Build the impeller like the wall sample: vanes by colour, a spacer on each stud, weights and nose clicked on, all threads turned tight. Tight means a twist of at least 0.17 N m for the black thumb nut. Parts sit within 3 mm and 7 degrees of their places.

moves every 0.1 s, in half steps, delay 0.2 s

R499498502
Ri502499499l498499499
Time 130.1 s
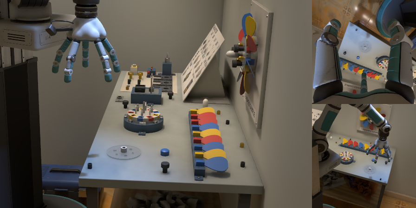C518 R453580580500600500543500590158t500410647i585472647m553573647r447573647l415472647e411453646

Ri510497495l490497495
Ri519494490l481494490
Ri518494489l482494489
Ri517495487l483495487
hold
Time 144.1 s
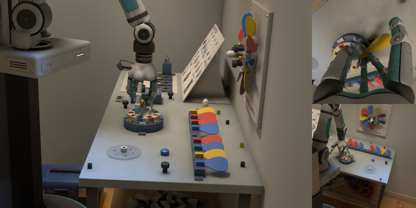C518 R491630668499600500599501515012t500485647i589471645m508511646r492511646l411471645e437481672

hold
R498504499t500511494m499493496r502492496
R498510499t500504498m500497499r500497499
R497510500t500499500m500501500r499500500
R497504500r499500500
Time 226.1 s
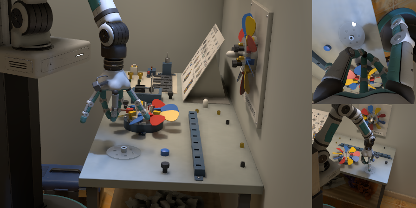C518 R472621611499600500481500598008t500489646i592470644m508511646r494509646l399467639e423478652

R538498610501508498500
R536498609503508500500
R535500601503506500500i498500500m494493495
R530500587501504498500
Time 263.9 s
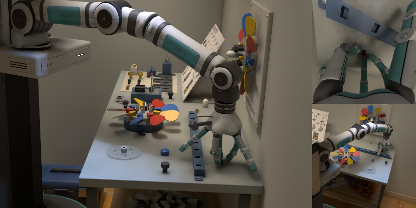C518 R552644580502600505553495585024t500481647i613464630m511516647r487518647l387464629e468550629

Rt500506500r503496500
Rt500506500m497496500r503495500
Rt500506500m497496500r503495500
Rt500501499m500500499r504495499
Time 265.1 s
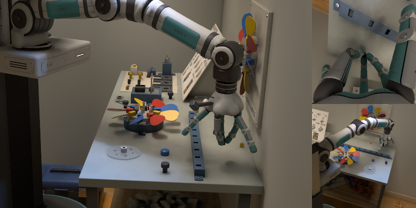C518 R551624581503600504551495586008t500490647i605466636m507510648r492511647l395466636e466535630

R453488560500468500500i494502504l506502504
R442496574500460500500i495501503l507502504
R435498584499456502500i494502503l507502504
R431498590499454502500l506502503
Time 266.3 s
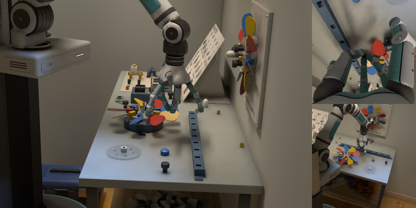C518 R510621635498600504456496590008t500490647i589471645m507510647r492511647l411471645e444488656

R442498574502462501500t500509495
R457498555502472501500
R472500534502482501500
R486504515502492501500
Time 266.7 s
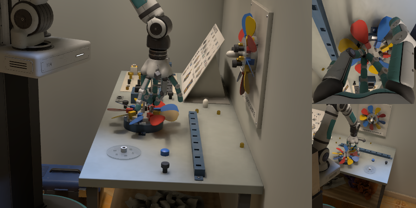C518 R500621648497600503436496577008t500490647i589471645m507510647r492511646l411472645e437482664

R495508504
R496506499
hold
hold
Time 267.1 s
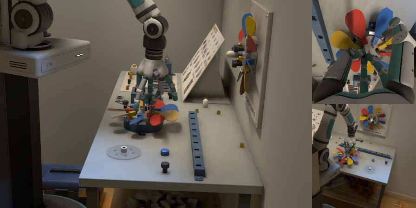C518 R498622650496600504433495574008t500490647i589471645m507510647r492511646l411472645e437482664

hold
R498500499
hold
hold
R498498499499500502500
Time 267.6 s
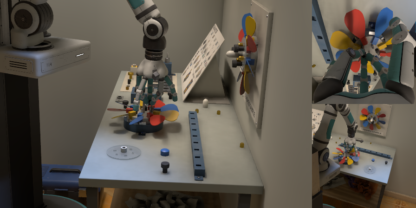C518 R498623650496600504433495574008t500490647i589471645m507510647r492511646l411472645e437482664

R498502499
R498506499
R498506499
R497506500t501508496m493492494r505495497
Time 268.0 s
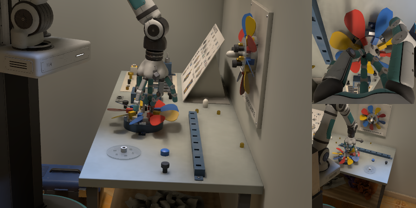C518 R498624650495600503433494574008t500490647i589471645m507510647r492511646l411472645e438483664

R497506500
R498504499
R498502499
hold
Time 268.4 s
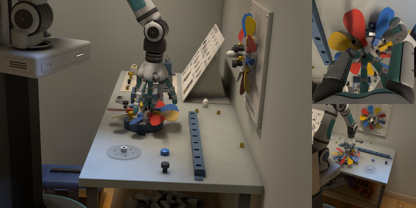C518 R498625650495600503433494574008t500490647i589471645m507510647r492511647l411472645e439483664

hold
R498508499
R497516498
R498516499
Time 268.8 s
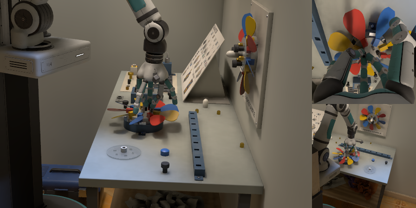C518 R498626650495600503433494574008t500490647i589471645m507510647r492511647l411472645e440484664

R497512500
hold
hold
R498498499
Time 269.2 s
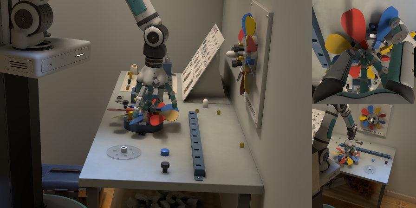C518 R498629650495600503433494574008t500490647i589471645m507510647r492511647l411472645e441485663

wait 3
Rt500504498m497496498r502497499
Rt500499500m500499500r500499500
Rm500501500r500501500
Rm500501499r500501499
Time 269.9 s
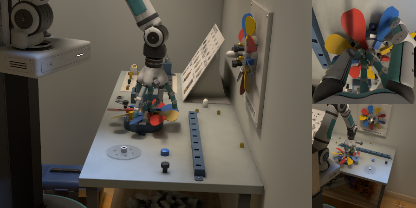C518 R498629650495600503433494574010t500489648i589471645m508511648r491511647l411472645e442485663

Rt500500499m500501499r500501499
Rt500499500i502499499m501501500r499501500l498499499
Rt500494500i503499499m503504500r497504500l497499499
Rt500491500i513496493m505506500r495507500l487496493
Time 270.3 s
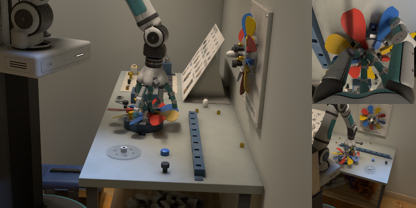C518 R498629650495600503433494574012t500488647i589471645m508512647r491512647l411471645e442485663

Rt500490499i516495490m506508500r494508500l484495491
Rt500490499i515495490m506508500r492511500l485495490
Rt500491500i510496492m506508500r490513501l489496492
Ri507497494m504505500r490511501l496498496
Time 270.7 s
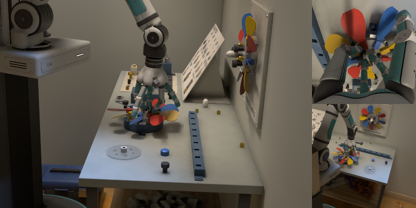C518 R498629650495600503433494574035t500475647i607466634m515520647r486522646l393466635e441485663

Rt500497500i505498496r492508500l496499497
Rl496499496
Rr502498500
Rr504495501l498499498
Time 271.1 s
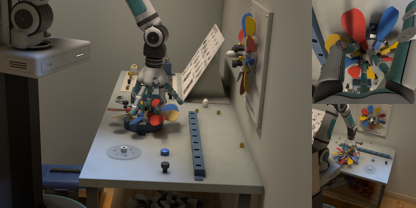C518 R498629650495600503433494574049t500470647i613463629m517524647r477531646l389464631e442485663

Rr505494501l496498496
Rr503495500
R498496499r503496499l498499498
R498494499r502496499
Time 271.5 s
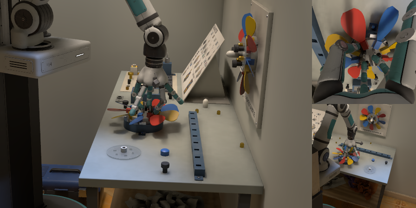C518 R498629650495600503433494574046t500470647i613463629m517524647r481527647l388463629e442485663

R498486499r502496499
R498472499r501496499
R498466499
R496468499r499500500
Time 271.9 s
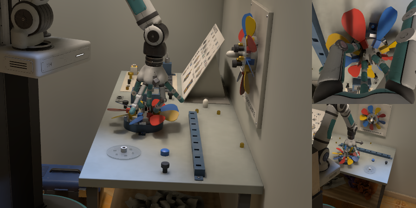C518 R498625650495600503433495574043t500470647i613463629m518524647r483523646l387463629e439484664

R495478494500506500500r499501500
R492488484500518500500
R487496468499540502500
R479498447497566500500r500501500
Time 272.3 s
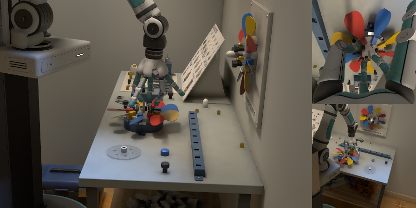C518 R497621649495600503438495578043t500470647i613463629m518524647r483523646l387463629e436482664

R474498431494584501500
R469498425494594501500
R468498422494596501500
R469498420494598501500
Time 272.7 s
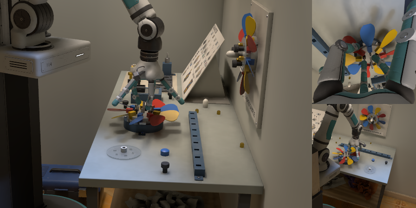C518 R492621633497600503501497600044t500470647i613463629m518524647r483524646l387463629e434481659

R471498421496598499500
R468500422496598499500
R468500422496598499500
R471498421497600500500
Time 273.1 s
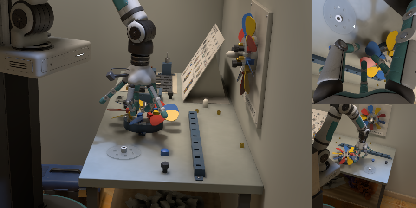C518 R487621618498600502561499579044t500470647i613463629m518524647r483524646l387463629e431482652

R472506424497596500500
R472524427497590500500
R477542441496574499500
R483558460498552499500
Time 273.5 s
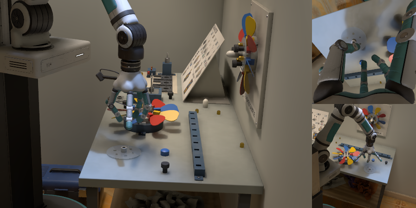C518 R481624601499600501598500519044t500470647i613463629m518524647r483524646l387463629e430484644

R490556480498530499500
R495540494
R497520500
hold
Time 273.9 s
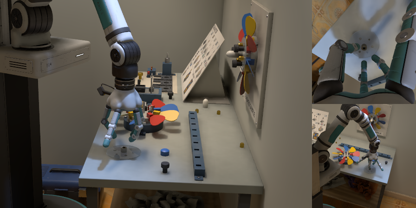C518 R479635595500600500600500493044t500470647i613463629m518524647r483524646l387463629e435490637

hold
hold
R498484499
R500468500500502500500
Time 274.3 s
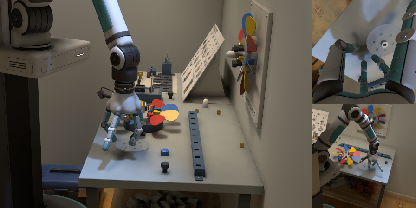C518 R479636595500600500600500493044t500470647i613463629m518524647r483524646l387463629e435491636

R499464504500510500500
R500470507501524498500
R503482510503546500500
R505494514503566500500
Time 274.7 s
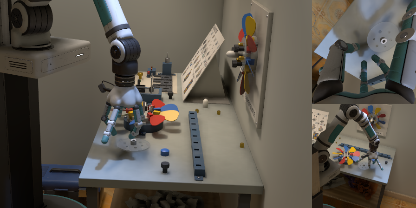C518 R479630596500600500599500485044t500470647i613463629m518524647r483524646l387463629e432487639

R507500518506578499500
R507498518506584499500
R509498519504588501500
R507498520504590501500
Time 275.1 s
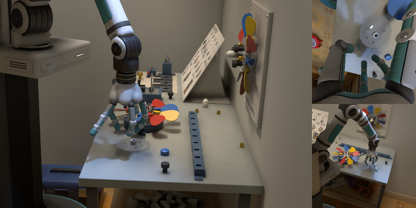C518 R481629599501600503576501435044t500470647i613463629m518524647r483524646l387463629e432487640

R507498520506590502500
R506498519506588502500
R506500519508588503500
R506500519508588503500
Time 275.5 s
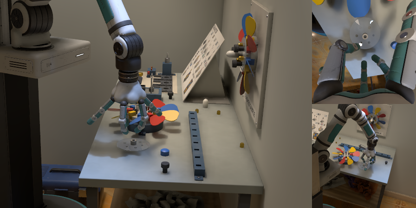C518 R483629604502600505519505402044t500470647i613463629m518524647r483524646l387463629e433487642

R506498519508582503500
R505498516506574505500
R503498512505554504500
R502502507502534501500
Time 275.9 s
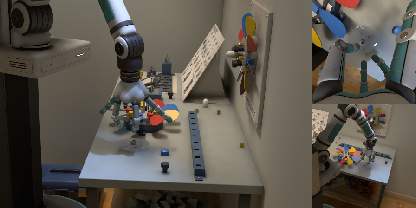C518 R484629608504600509458509410044t500470647i613463629m518524647r483524646l387463629e433486642

R500514503500516500500
R499528502
R498530499
R498524499
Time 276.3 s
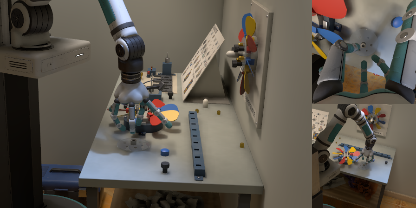C518 R485632609504600509444510418044t500470647i613463629m518524647r483524646l387463629e435488641

R497512500
hold
hold
R497486500t500498500m501501500r499501500
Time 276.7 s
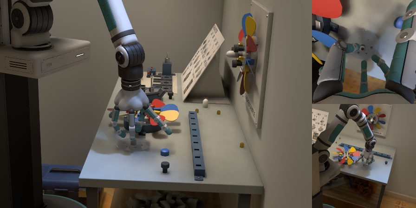C518 R485636609504600509445510417044t500470647i613463629m518524647r483524646l387463629e437490640

R498472499m501502500r499502500
R498468499t500498500
R497474500501498498500
R497486500501488498500
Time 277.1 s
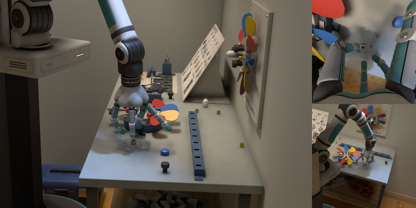C518 R485631609504600509445510417047t500468647i613463629m519526647r482526646l387463629e434487642

R498494499498474499500
R500498497497450498500
R500498497496428495500
R497498498496414492500
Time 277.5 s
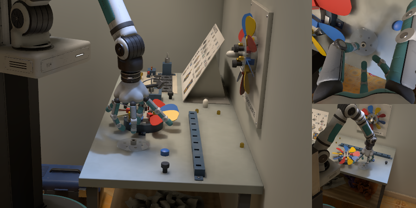C518 R485630609504600509463510408048t500468647i613463629m519526647r482526646l387463629e434487642

R495498496494408491500
R495498496493404492500
R498500496495404494500
R498500496495404494500
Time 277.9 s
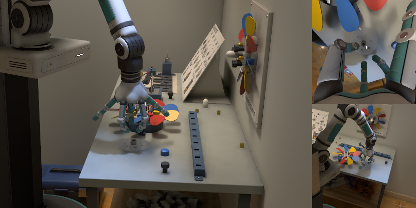C518 R484630608504600508530506405048t500468647i613463629m519526647r482526646l387463629e433486642

R496498495495404494500
R495498496495404496500
R497498498495404496500
R497498498496404495500
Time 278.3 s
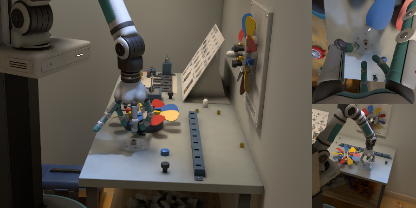C518 R484630607503600506586501448048t500468647i613463629m519526647r482526646l387463629e434487642

R498498496496404495500
R498500496496404495500
R497500498496404495500
R495498496495404496500
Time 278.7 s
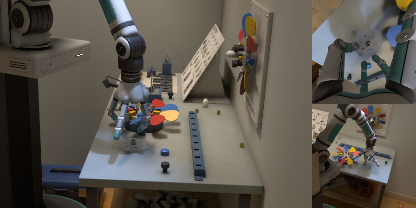C518 R484630606502600506598497518048t500468647i613463629m519526647r482526646l387463629e434487642

R496498495495406496500
R498498496497410498500
R497500498497418498500
R498512499498440499500
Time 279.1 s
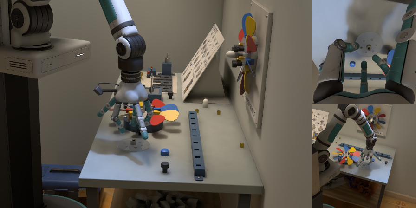C518 R483630605501600504557496582048t500468647i613463629m519526647r482526646l387463629e434487642

R498524499498462499500
R498528499498482499500
R497522500
R497510500
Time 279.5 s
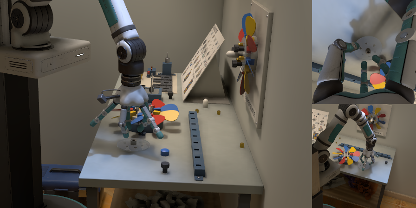C518 R483634605501600503535497594048t500468647i613463629m519526647r482526646l387463629e436489641

hold
hold
hold
Rt500504501
Rt500505500
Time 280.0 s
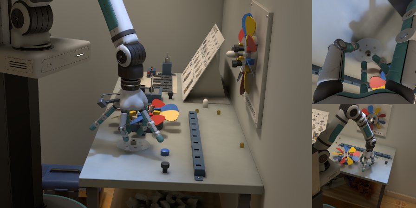C518 R483636605501600503535497593048t500468647i613463629m519526647r482526646l387463629e437490640

Rt500505500
Rt500505500
Rt500505500
Rt500505500
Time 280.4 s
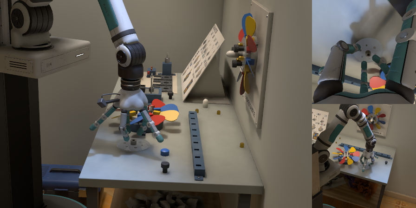C518 R483636605501600503535497593044t500474647i613463629m519526647r482526646l387463629e437490640

Rt500505500
Rt500505500
Rt500505500
Rt500506499
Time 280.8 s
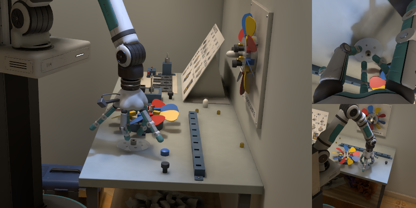C518 R483636605501600503535497593040t500480647i613463629m519526647r482526646l387463629e437490640

Rt500507498
Rt500508497
R499500502t500507497
R499504502t500507497
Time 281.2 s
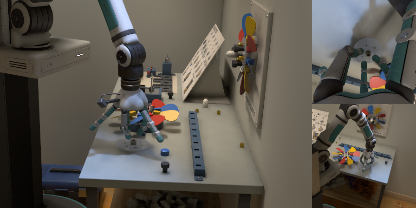C518 R483636605501600503535497593034t500489645i613463629m519526647r482526646l387463629e437490640

R499510502t500507497
R499518502t500506497
R499524502t500506497
R500524500t500506497
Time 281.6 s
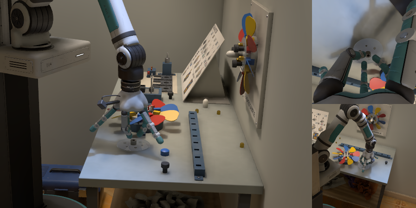C518 R483638605501600503535497593029t500497641i613463629m519526647r482526646l387463629e438491639

R499520502t500506497
R499512502t500506497
R499508502
hold
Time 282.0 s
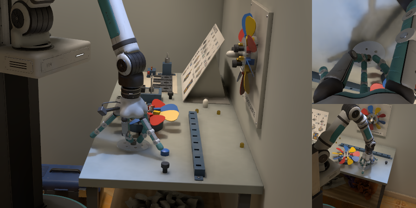C518 R483643605501600503535497593030t500505638i613463629m519526647r482526646l387463629e440494637

hold
hold
R498498499m499498501r501498501
hold
hold
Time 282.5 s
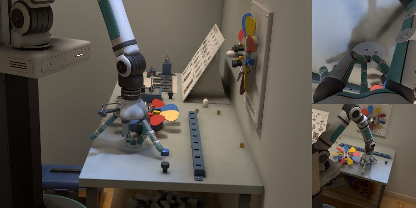C518 R484643605501600503535497593031t500507637i613463629m519526647r482526647l387463629e441494637

Rm498498500r501498500
Rm498497500r501498501
Rm498497500r502498501
Rm498497500r502497500
Rm497497499r503496499
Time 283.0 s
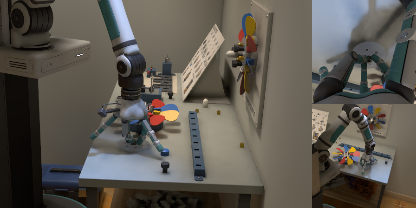C518 R484643605501600503535497593027t500507637i613463629m517523648r483523648l387463629e441494637

Rm497496499r503495498
Rm496496498r504495498
Rm495496498r505496498
Rm494497497r506497497
